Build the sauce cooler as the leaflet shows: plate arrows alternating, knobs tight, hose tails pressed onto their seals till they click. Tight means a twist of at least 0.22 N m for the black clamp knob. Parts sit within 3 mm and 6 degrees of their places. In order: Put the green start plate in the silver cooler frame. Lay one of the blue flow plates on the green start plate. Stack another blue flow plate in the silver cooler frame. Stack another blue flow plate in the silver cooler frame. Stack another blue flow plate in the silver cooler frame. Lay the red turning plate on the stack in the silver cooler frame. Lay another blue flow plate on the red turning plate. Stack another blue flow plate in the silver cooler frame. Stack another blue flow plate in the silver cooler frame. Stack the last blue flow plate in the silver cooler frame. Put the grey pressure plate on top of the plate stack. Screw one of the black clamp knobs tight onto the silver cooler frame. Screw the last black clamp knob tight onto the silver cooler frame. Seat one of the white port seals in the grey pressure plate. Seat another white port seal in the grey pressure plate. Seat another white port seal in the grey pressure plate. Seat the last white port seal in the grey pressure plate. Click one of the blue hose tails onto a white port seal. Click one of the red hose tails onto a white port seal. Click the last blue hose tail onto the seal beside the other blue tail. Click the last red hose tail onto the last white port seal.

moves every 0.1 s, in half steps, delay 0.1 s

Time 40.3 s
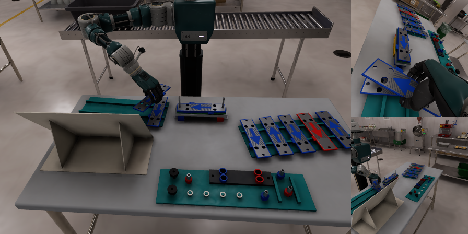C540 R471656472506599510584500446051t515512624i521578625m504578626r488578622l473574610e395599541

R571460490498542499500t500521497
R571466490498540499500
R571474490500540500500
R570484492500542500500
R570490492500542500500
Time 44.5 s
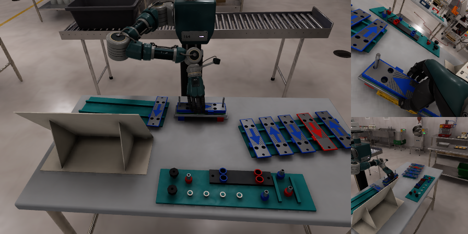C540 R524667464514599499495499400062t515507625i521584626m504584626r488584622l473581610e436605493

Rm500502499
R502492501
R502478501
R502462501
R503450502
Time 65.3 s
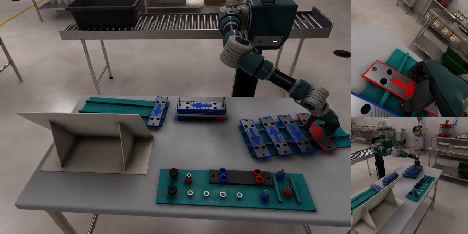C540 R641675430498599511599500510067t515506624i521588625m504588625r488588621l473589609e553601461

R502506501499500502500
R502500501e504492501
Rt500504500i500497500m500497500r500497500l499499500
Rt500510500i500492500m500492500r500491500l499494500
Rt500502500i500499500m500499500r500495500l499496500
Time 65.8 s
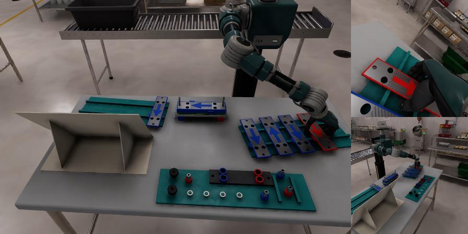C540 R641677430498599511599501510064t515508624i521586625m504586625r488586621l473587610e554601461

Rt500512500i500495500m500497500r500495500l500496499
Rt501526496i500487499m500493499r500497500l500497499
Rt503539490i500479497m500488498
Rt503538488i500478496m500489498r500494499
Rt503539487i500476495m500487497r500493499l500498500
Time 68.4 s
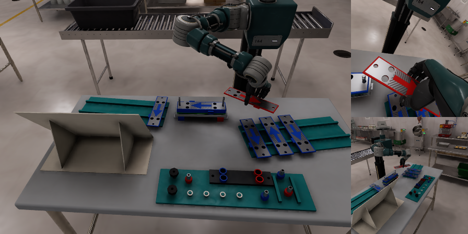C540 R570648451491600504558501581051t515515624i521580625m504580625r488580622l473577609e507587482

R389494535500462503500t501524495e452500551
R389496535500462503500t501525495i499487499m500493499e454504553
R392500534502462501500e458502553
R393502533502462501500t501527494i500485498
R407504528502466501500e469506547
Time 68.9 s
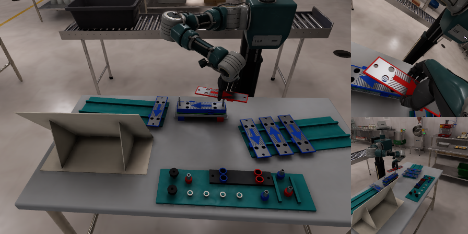C540 R541647459490600501528502596051t515515624i520581626m504581625r488580622l473577609e494587496

R425506525500474503500e476492540
R454514517500482503500e488494521
R477518510e494500511
R492514504502496501500
Rt501525495i499486498
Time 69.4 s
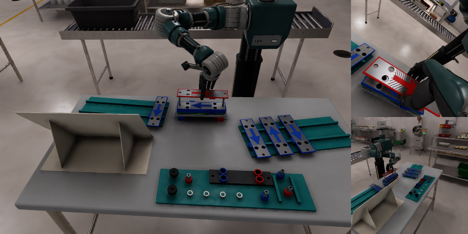C540 R524650464490599499508502600050t515515624i521581626m504581625r488580622l473577609e489587505

hold
R503498502
hold
Rt501524495i500487498
R502500501
R503504500498496499500
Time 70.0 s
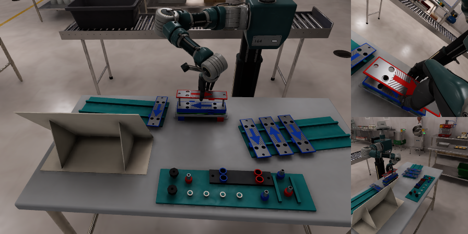C540 R523651464490599499507502600051t515515624i520581625m504581625r488580622l473577609e489587505

R503506500
R503506500
R502508501
R502510501
R502508501
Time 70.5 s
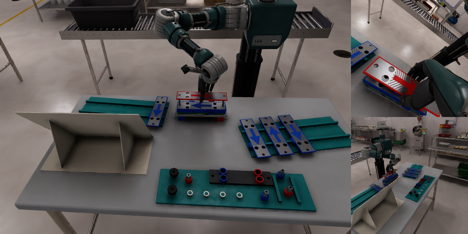C540 R523653464490600498505502600051t515515624i520581625m504581625r488580622l473577609e489588505

hold
R503500502
hold
hold
R502522501501498498500
R503544502
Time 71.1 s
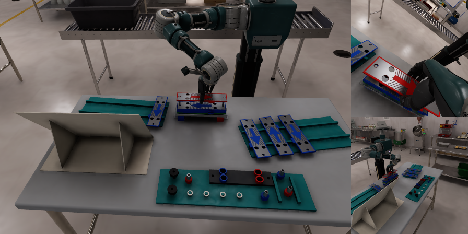C540 R523654464490600498505502600051t515515624i520581625m504581625r488580622l473577609e489588504

R502554501
R502546501t500518497i500490499m500495499r501497499
R503528502t500506500i500497500m500498500r500499500
Rt500499500i500501500m500501500r500501500l500501500
Rt500499500i500501500m500501500r500501500l500502500
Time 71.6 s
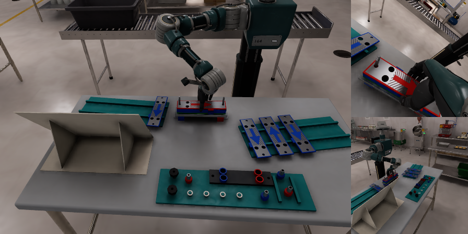C540 R523665464491600499505501600051t515515624i520581625m504581625r488580622l473577609e489593502

Rt500499500i500502500m500502500r500502500l500503500
Rt500498500i500502500m500503500r500503500l500503500
Rt500493500i500506500m500505500r500506500l500507500
Rt500492500i500506500m500506500r500506500l500508500
Rt500495500i500503500m500503500
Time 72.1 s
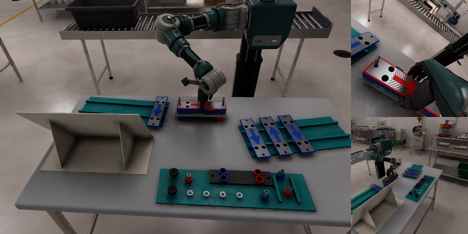C540 R523665464491600499504502600063t516509625i521587625m504586626r488586622l473584609e489593502

hold
R503488502
R504466501e499484504
R517448495500508500500e504476498
R538438484500520500500
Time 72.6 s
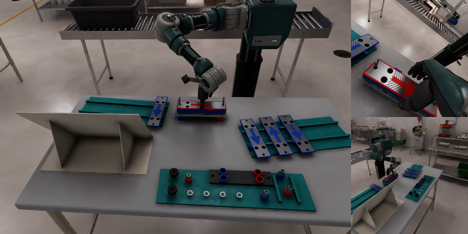C540 R524661463491600499505502600068t515506625i521588625m504588626r488588622l473588609e489591503

R558440472499530502500
R568446465499536502500
R574458464500540500500
R576470465500540500500e531488461
R574484467500540500500e531486463
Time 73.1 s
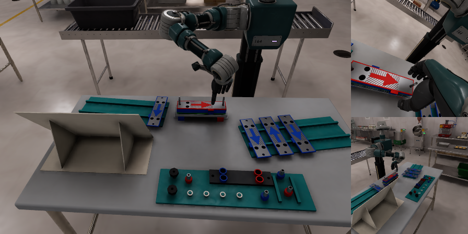C540 R539647456491600502534501594068t515506625i521588625m504588626r488589622l473588609e494586496

R574498467500540500500
R573510466500540500500
R574518464500540500500
R574524464499540502500e529508469
R576528465497540500500e529512469
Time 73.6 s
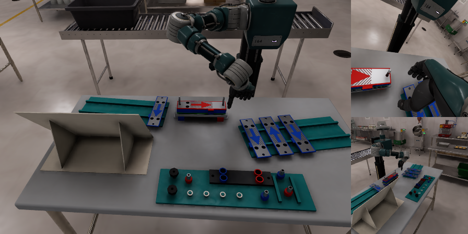C540 R558648446491599506565501576068t515506625i521588625m504588626r488589622l473588609e503586487

R574530467497540500500e527516473
R573530466498540499500e529514472
R573530466498540499500
R573530466498540499500
R574532467498540499500
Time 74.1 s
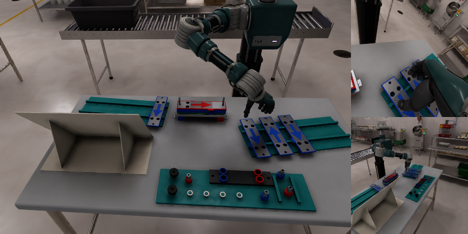C540 R577656437494599509588501548068t515506625i521588625m504588626r488589622l473588609e511588479

R574532464499540502500e535512474
R572530467499538502500e538506474
R565528469497536500500
R551530477498528499500
R534534486498518499500
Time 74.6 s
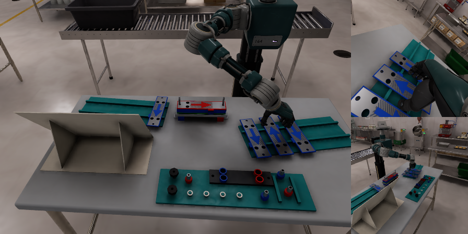C540 R594663428497599511599501516068t515506625i521588625m504588626r488589622l473588609e520591472

R518530494498510499500
hold
R503504502
hold
hold
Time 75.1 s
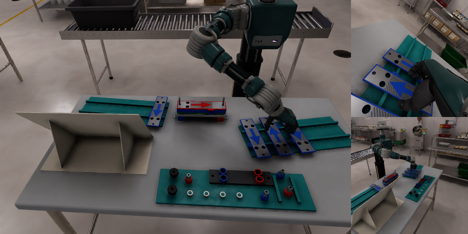C540 R598668426498599512599501510068t515506625i521588625m504588626r488589622l473588609e522594471

R502520501
R500540500497500500500e505520497
R500544500
R502532501
R502518504
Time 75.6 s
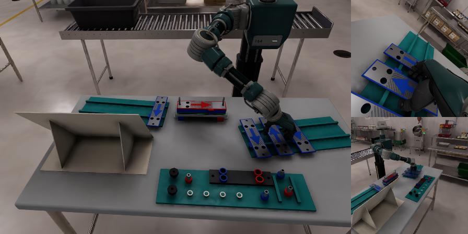C540 R597675426498599510599501510068t515506625i521588625m504588626r488589622l473588609e523597470

hold
R502500501
R502500501t500503500i500497500m500497500r500497500l500497500
Rt500509500i500492500m500492500r500492500l500495500
Rt500502500i500497500m500496500r500494500l500497500
Rt500511499i500495500m500497499r500495500l500497500
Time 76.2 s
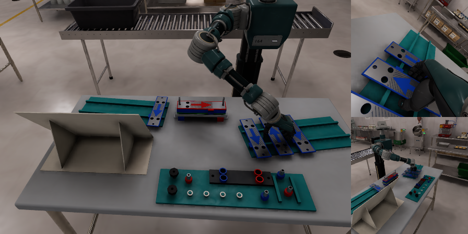C540 R598677426498599510599501510061t516509625i521585625m504585626r488585622l473585609e523599470

Rt499501500i500498500m500498500r500498500
Rt499499500i500495500m500495500r500495500l500495500
Rt500502500i500499500m500499500r500499500
Rt501521497i500492499m500497499r500498500
Rt503537491i500485497m500494498r500497499
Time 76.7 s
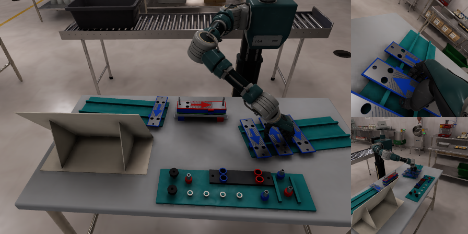C540 R597677426498599510599501510054t515512624i521580625m504580625r488580622l473579609e523599470

Rt503542487i500479496m500490498r500495499
R503496502t502538488r500494499
R503482502t502537489i500477496m501488498l500498500
R500466503500498500500t501533491i500479497m501489498r501495499
R488450509500492500500t500528493i500483498m501490498
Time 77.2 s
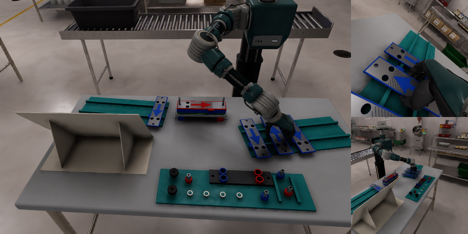C540 R598675426498599510599501510050t516516624i521581625m504581625r487580622l473578609e523598470

R474442517500484500500t500524495i500486498m500492498r500496500e479468514
R455434525500474500500t499519497i500488499m500494499r500497500e472464519
R441432533500468500500t499517497i500490499r500498500
R433432537502464501500t499516497m500495499
R430436537502462501500t500517497
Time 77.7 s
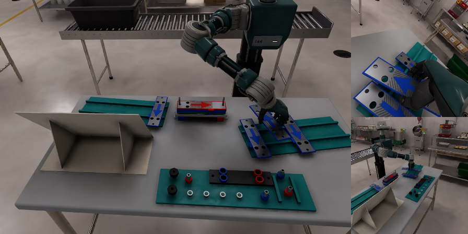C540 R587659431497600509596501530051t516515624i521581625m504581625r488581622l473577609e516591475

R430444537502460501500t500523496i500487499m500493499r500497500e470480525
R432454538502460501500t501527494i499485498m501492498r500496500e473480525
R434466539502462501500t501529493i499484497e472486526
R431478540502462501500e473492525
R431486540502460501500t501528494i500484498e473498525
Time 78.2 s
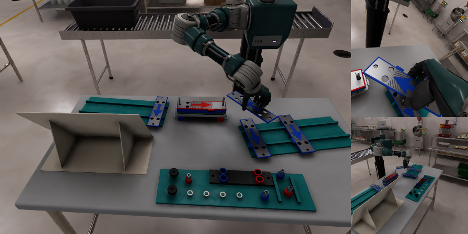C540 R569648441493600507580501560050t516515624i520580625m504580625r487580622l473577609e508586482

R431492540502460501500e475496526
R431494540502462501500
R431494540502462501500t501525495i500486498
R432496538500460503500
R432498538500460503500t501524495i500487498m500493499
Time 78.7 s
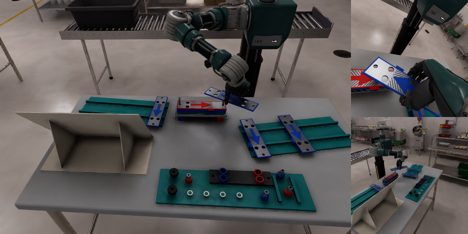C540 R550646451491600504555501584050t516515624i521580625m504580625r487580622l473577609e500585490

R432498538502462501500t501523495e473500535
R431500540502462501500e472496539
R432502538500462500500
R435504538500464500500
R444506532502470501500
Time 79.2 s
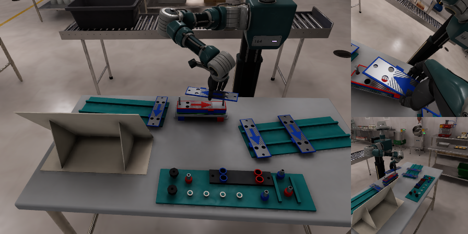C540 R532646460490600500523502597051t516515624i521580625m504580625r487580622l473577609e493585499

R457508525500476503500
R475516516500484503500
R491522508
R499516504500498500500
R502506501
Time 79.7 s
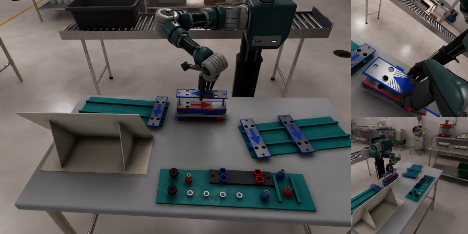C540 R523651464489599499508502600051t516515624i521580625m504580625r487580622l473577609e488588505

hold
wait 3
R503500500500498500500
R503502500500494500500
R503504500
R503506502
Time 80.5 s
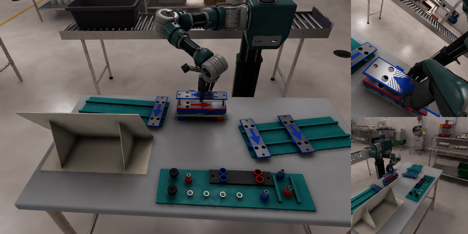C540 R523651464490599498505502600051t516515624i521580625m504580625r487580622l473577609e489588505

R503510502
R503510502
R502506501
hold
hold
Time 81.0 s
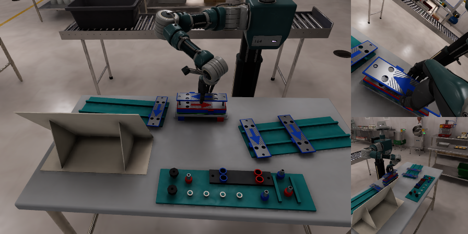C540 R523654464490599498505502600051t516515624i521580625m504580625r487580622l473577609e489589504

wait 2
R503522502501500498500e502504494
R503544502e502508494
R502550504
R505540504t500518497i500490499m500495499r501497499
R503520502t500506500i500497500m500498500r500499500
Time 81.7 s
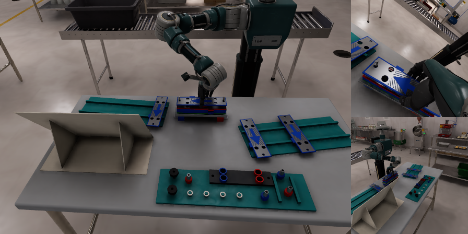C540 R523661464490600499505501600051t516515624i521580625m504580625r487580622l473577609e489591503

Rt500499500i500501500m500501500r500501500l500501500
Rt500499500i500502500m500502500r500502500l500502500
Rt500499500i500502500m500502500r500502500l500503500
Rt500498500i500502500m500503500r500503500l500503500
Rt500494500i500505500m500505500r500506500l500507500
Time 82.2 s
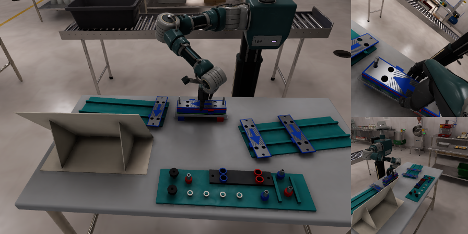C540 R523664464490600499505502600056t516512624i521583625m504583625r488582622l473579609e489592503

Rt499493500i500506500m500506500r500506500l500508500
Rt499495500i500503500m500503500
R502500501i500501500
R502490501
R504468501500502500500
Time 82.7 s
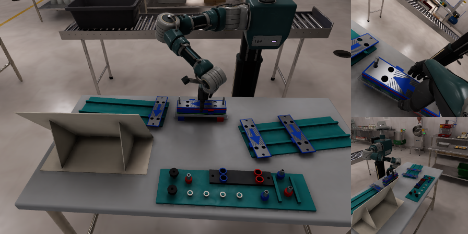C540 R523664464490600499505502600068t515505625i521588625m504588625r488588622l473588609e489592503

R519448495500508500500l500501500
R544440486499518502500
R571442474499528502500e524478466
R587450470500536500500t500501500l499501500e533472458
R596462466500538500500e537480453
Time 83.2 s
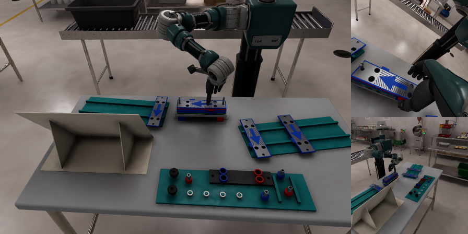C540 R533651460490599500520502598068t515505624i521588625m504588625r488588622l473589609e492588500

R597478467500540500500e537494453
R597494467500540500500e537496456
R594510467500540500500
R597520467498540499500
R597524467498542499500
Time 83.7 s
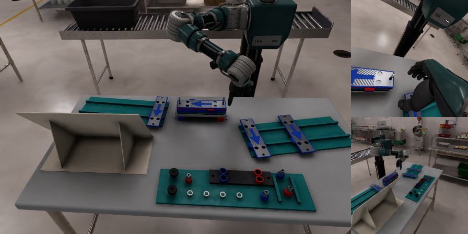C540 R558648451490599505553501585067t515506624i521588625m504588625r488588622l472590609e502585487

R597526467498542499500e541512461
R597528467498540499500e541510464
R597528467498540499500e543514465
R596528466498540499500e544514466
R594528467497540500500e545512469
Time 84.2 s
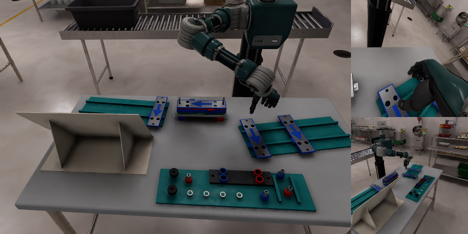C540 R583654442493599508580501561067t515506624i521588625m504588625r488588622l472590609e513588477

R594528467497542500500e548514469
R596528469498542499500e548514471
R596526466498540499500e552512472
R592526468498538499500e554512474
R583526471498536499500e551512477
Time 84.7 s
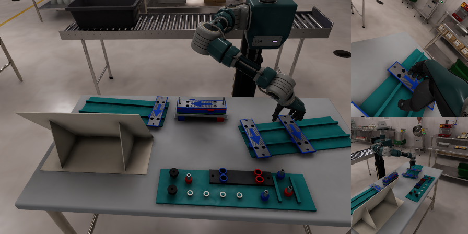C540 R607661433496599511596501529067t515506624i521588625m504588625r488588622l472590609e526590469

R567528476497528500500e541514484
R544532486497518500500e530518488
R523530493498510499500e519516492
R508518499e508512496
hold
